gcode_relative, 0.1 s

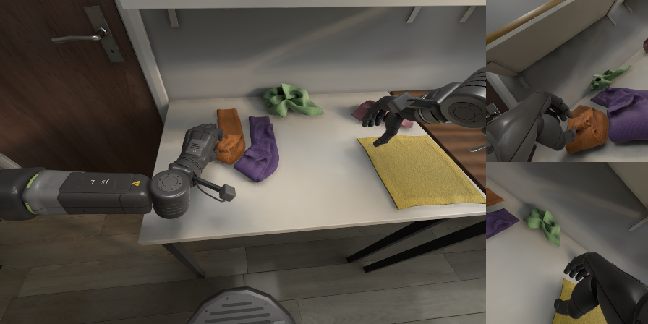R 511 -387 112, 8 0 -100, 99 -7 8, 52, tips 15 13 124, 21 80 125, 4 80 125, -13 81 122, -28 83 109. L 544 26 61, 63 -21 -75, -71 24 -66, 21, tips 15 -28 124, 21 -65 125, 4 -65 125, -13 -65 122, -28 -67 110. Base. Head -5 42. Camera 163 -9 466, 61 -6 -79, -9 -100 1

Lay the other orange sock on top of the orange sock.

T1 G91 G1 X0.0 Y0.0 Z0.0 A0.0 B0.0 C0.0 S52.0
T2 G91 G1 X2.9 Y-1.1 Z7.3 A0.4 B1.5 C0.8 S21.4
